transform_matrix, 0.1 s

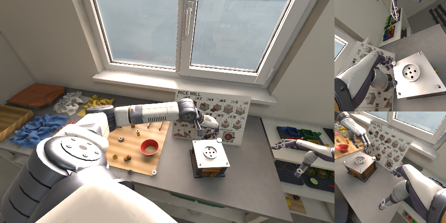R 633 -101 223, -35 26 -90, 61 79 0, 96, tips 15 -12 123, 21 106 124, 4 106 125, -13 107 122, -28 104 102. L 554 195 185, 7 -6 -100, -83 55 -9, 40, tips 15 -19 124, 23 -74 126, 6 -75 125, -10 -40 66, -22 -40 59. Base. Camera 111 56 753, 53 49 -69, 68 -74 0
right matrix: -0.712 0.611 -0.345 0.633 0.551 0.791 0.265 -0.101 0.435 -0.002 -0.901 0.223; gripper: 0.096; thumb: 0.015 -0.012 0.123; index: 0.021 0.106 0.124; middle: 0.004 0.106 0.125; ring: -0.013 0.107 0.122; little: -0.028 0.104 0.102
left matrix: -0.553 -0.830 0.067 0.554 -0.833 0.550 -0.060 0.195 0.013 -0.089 -0.996 0.185; gripper: 0.040; thumb: 0.015 -0.019 0.124; index: 0.023 -0.074 0.126; middle: 0.006 -0.075 0.125; ring: -0.010 -0.040 0.066; little: -0.022 -0.040 0.059
base: 0.000 0.000 0.000

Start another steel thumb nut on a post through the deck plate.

right matrix: -0.713 0.611 -0.345 0.632 0.551 0.792 0.264 -0.102 0.434 -0.002 -0.901 0.223
left matrix: -0.254 -0.959 0.128 0.502 -0.965 0.241 -0.103 0.223 0.067 -0.150 -0.986 0.166; thumb: 0.015 -0.020 0.124; middle: 0.006 -0.074 0.125; ring: -0.010 -0.041 0.065
